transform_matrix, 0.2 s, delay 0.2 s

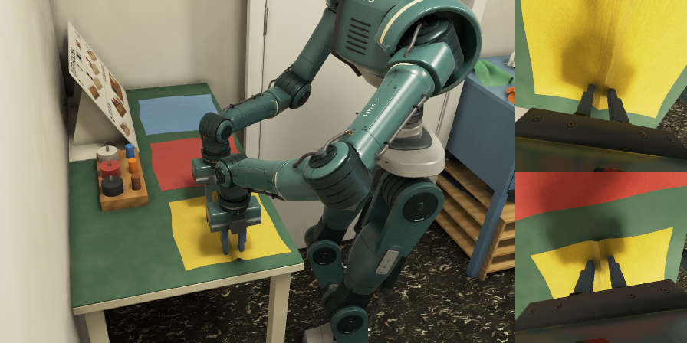R 418 18 793, 0 0 -100, -98 -19 0, 25. L 391 192 793, 0 -1 -100, -98 -18 0, 25. Base. Camera 475 1065 1583, -12 -82 -55, -99 12 4
right matrix: 0.189 -0.982 -0.004 0.418 -0.982 -0.189 0.005 0.018 -0.006 0.003 -1.000 0.793; gripper: 0.025
left matrix: 0.183 -0.983 0.000 0.391 -0.983 -0.183 -0.013 0.192 0.013 0.002 -1.000 0.793; gripper: 0.025
base: 0.000 0.000 0.000

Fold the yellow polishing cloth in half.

right matrix: 0.189 -0.982 -0.004 0.417 -0.982 -0.189 0.005 0.016 -0.006 0.003 -1.000 0.789; gripper: 0.019
left matrix: 0.185 -0.983 -0.009 0.389 -0.983 -0.185 -0.013 0.192 0.012 0.011 -1.000 0.789; gripper: 0.019
